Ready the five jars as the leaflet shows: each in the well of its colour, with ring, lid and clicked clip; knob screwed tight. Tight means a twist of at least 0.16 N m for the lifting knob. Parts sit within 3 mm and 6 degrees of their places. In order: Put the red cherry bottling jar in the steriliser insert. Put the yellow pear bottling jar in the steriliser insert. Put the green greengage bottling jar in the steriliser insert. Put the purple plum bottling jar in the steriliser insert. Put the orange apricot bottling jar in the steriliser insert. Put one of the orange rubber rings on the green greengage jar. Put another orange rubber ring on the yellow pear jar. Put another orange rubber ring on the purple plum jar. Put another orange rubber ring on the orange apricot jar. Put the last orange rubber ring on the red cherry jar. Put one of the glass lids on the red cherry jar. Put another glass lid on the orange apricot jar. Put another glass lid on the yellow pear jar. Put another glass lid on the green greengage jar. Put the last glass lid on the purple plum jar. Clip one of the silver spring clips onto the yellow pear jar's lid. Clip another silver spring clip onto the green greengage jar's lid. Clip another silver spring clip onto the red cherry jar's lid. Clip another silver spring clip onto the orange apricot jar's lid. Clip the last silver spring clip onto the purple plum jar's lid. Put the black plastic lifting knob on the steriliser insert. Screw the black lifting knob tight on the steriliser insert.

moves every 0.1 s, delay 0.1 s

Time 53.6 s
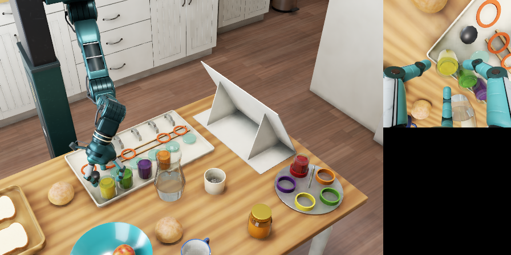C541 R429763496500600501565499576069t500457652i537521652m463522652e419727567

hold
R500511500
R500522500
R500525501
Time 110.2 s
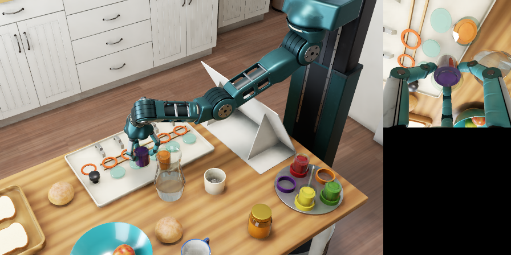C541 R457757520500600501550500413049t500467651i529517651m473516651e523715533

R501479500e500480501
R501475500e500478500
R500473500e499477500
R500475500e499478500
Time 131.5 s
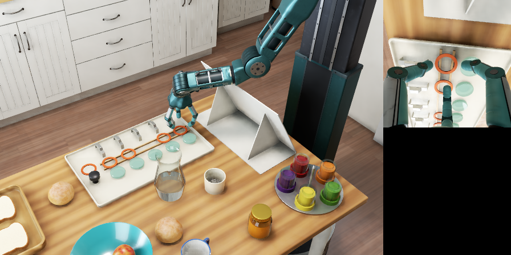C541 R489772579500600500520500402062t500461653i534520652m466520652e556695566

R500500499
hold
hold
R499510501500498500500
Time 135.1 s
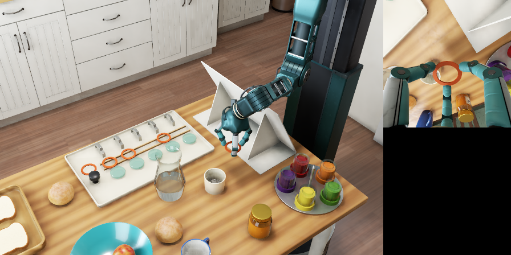C541 R539752519499600501587501451052t500466652i530517652m470517652e591703565

R543500463499482499500
R546501467499482499500t500504499i496497499m505497499
R548501471499481499500
R550502474499481499500
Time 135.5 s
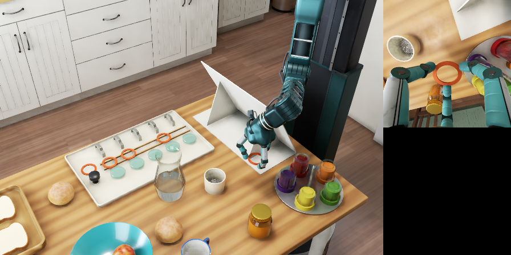C541 R558752505499600501597501476052t500466652i530517652m470517652e592703564

R551502476499481499500
R552502477500480499500t500503499
R553502478500480499500m505497498
R553502479500481499500
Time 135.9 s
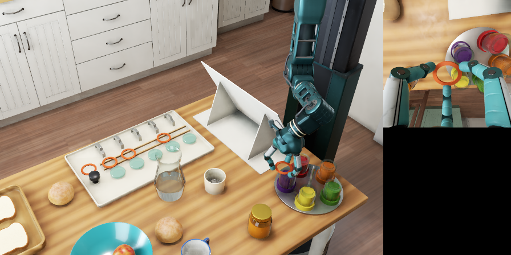C541 R580752496499600501600501504053t500466652i530517652m470517652e594703563

R553503479499481499500
R553505482499480499500t500506499i494497499m506496498
R552507488500480499500t500507498i493496498m508495498
R550512497500481499500i492495498
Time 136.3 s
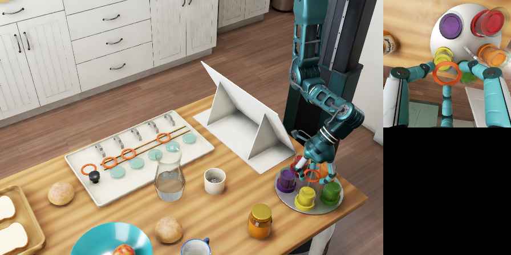C541 R599753489499600500596501529053t500466652i530517652m470517652e597703557

R546516505500482499500i493496498m507495498
R534517509500486499500t500505499i494496498m506496498
R521516509500491499500t500504499m506496498
R510511505i495497499m505496499
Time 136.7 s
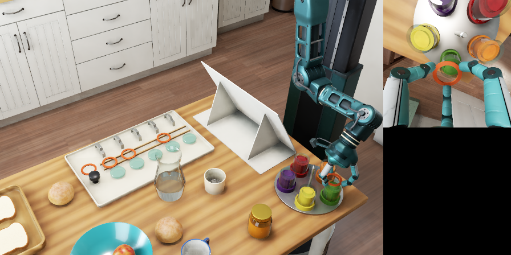C541 R618759491499600500586501552052t500466652i530517652m470517652e601702557

Rt500504499i496498499m505497499
R500500499500499499500
hold
Rt500503499m504497498
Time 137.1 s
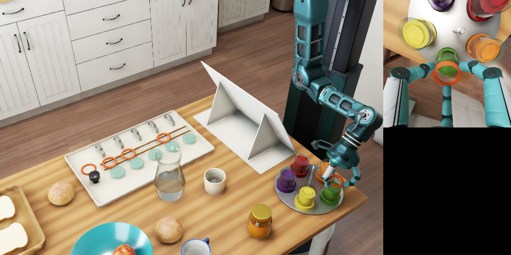C541 R621762492500600500583500555053t500466652i530517652m470517652e601702558

R500501500
R500506501m504497499
R500511501t500505499i495497499m506496499
R500512501t500507498i493496498m508495498
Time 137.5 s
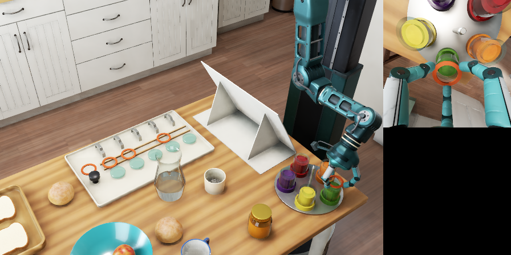C541 R621764492500600500583500555053t500465652i530517652m470517652e600702558

R500510500m508495498
R500506500t500506499m507495498
Rt500503500i496498499m504497499
Rm504497499
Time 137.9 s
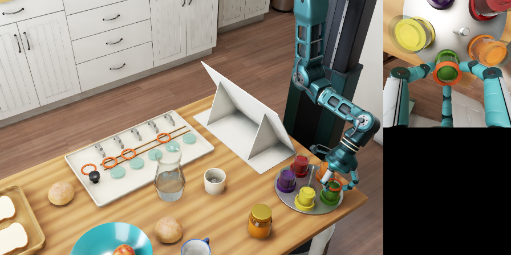C541 R621767492500600500583500555052t500466652i530517652m470517652e601702558

Rt500503499m503497499
Rt500502499i498499499m502498499
R500500500t500501500i499500500m501499500
R500499500t500499500i501500500m499500500
R500499500t500499500
R500497500t500498500i502501500m498501500
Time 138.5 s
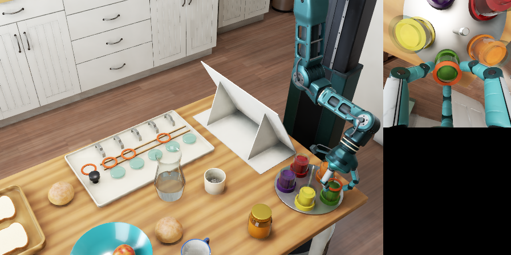C541 R621767492500600500583500555055t500465653i531518652m469518652e601702558

R499487500500501500500t500497500i502501500m498501500
R495477499500502500500t500495500i504502500m496502500
R482471495500504500500
R469470494500507500500
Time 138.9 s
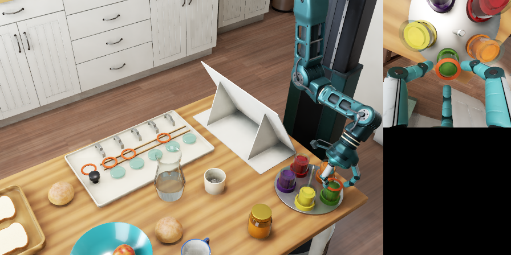C541 R620762492500600500584500554060t500461653i533519652m467519652e600702558

R458475499500509501500
R452483505500510501500
R450490510500510500500
R449493513500510500500
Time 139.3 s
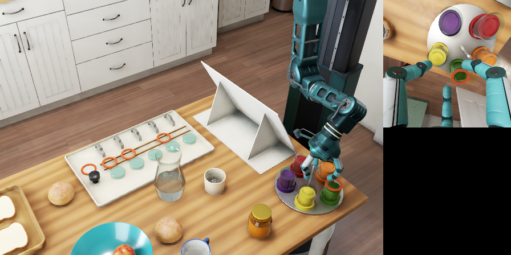C541 R601751491500600500591500542065t500459652i535520652m465520652e597703560

R449495515500510501500m499500500
R450497515500509501500
R450497515500509501500
R450497516500510501500
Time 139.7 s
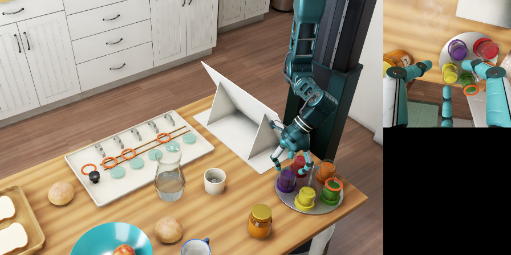C541 R582749497501600500595499530065t500459652i535520652m465520652e594703567

R450497518500510501500
R451498521500509501500
R453498525500509501500
R456499528501510501500
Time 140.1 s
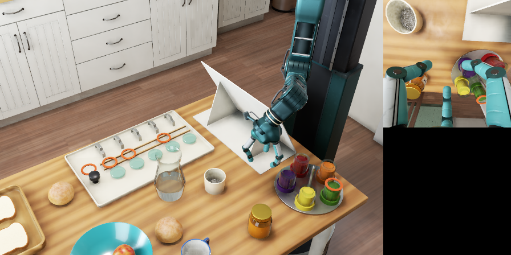C541 R558747505501600499599499515065t500459652i535520652m464521652e594703570

R457499530501510501500
R458499531500510502500
R458499532500510502500
R458500533501510501500
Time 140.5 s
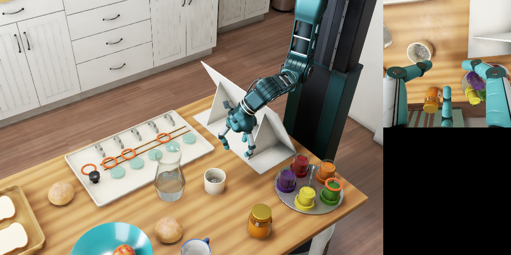C541 R542747516501600499600499502065t500459652i535520652m464521652e595703570

R458500533501510501500
R458500532500510501500
R458500532500510501500
R457499532501510501500
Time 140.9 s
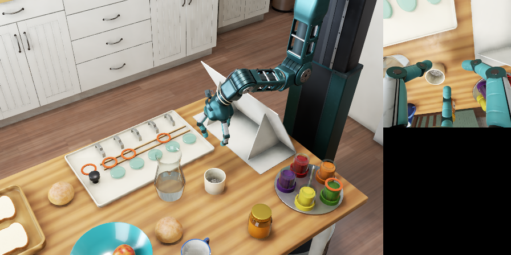C541 R521747532501600499599499485065t500459652i535520652m464521652e592703567

R458499532501510501500
R458500532500509501500
R458500533500509500500
R458500533501510500500
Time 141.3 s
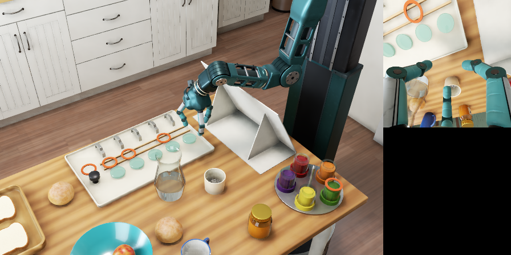C541 R503747545500600499596499472065t500459652i535520652m464521652e582702564

R458500532501510501500
R458500532501510501500
R459499531501510501500
R462499529500509501500
